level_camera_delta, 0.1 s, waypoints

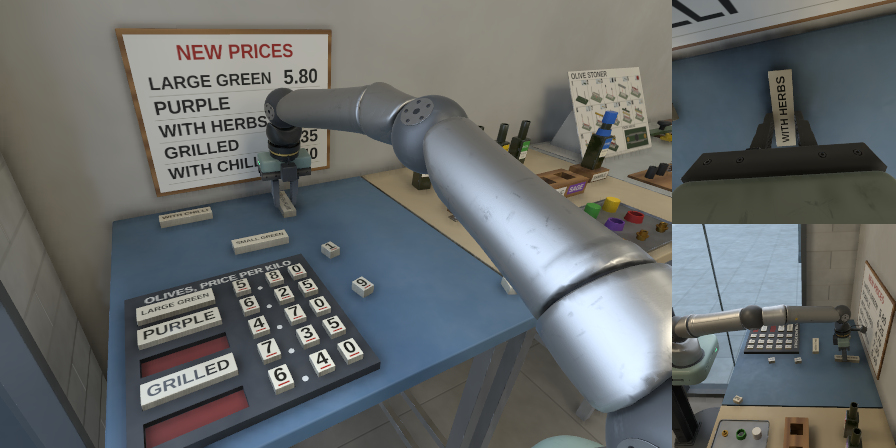R -113 388 776, -5 99 13, 93 0 37, 29. Base. Camera 413, 1 50 86, 100 -2 0

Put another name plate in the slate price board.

R500485500500499500490 B500500500
